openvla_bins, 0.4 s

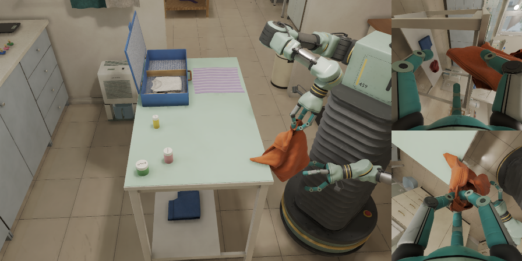R 402 -19 1252, -35 79 51, 94 25 25, 3, tips 0 -7 147, 11 5 148, -6 6 148. L 490 201 1395, -95 14 27, -30 -31 -90, 99, tips 0 58 147, 50 -29 147, -50 -29 147. Base. Camera 1855, -1 -75 -66

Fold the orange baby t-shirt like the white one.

128 128 128 128 128 128 80 128 128 128 128 128 128 128 128 128 99 129 131 127 123 127 180 128 128 128 128 128 128 128 128 128 128 128 128
